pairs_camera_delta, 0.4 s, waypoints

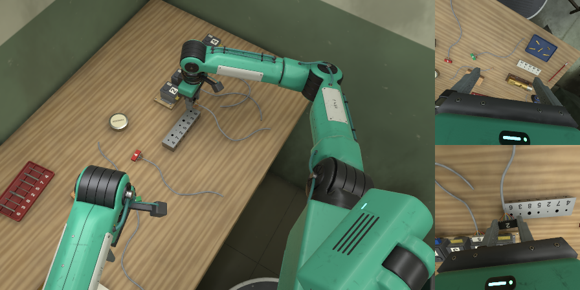R -80 -142 1360, -6 51 86, -43 77 -48, 37. L -204 178 888, -6 50 86, -26 83 -50, 110. Base. Camera 1184, 6 -50 -86

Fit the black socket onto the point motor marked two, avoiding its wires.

R: position x=-27 y=-16 z=+41 rotation rx=+0.1 ry=+2.5 rz=+4.5 grip=-10 | L: position x=+0 y=+0 z=+0 rotation rx=+0.1 ry=+0.0 rz=+0.0 | base forward=+0 left=+0 turn_left=+0.0
